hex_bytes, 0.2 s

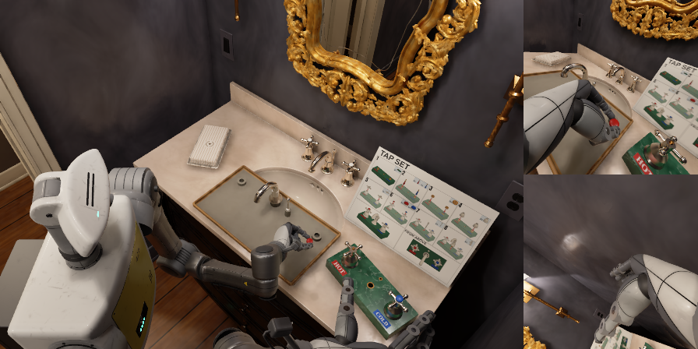R 182 601 287, 50 13 85, 86 3 -51, 104, tips 9 -10 133, 25 112 135, 7 113 135, -11 113 131. L 139 1143 754, 74 64 19, 25 0 -97, 7, tips 16 -33 134, 17 -65 135, 7 -48 73, -11 -45 64. Base. Camera 1288, 0 74 67, 100 1 0

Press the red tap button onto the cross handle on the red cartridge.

80080080080080080000080080080080080080080080080080080080096C95190F7567F28A4FFF8007E87FA80B8197FA8017FE7F08007F97F3800800800
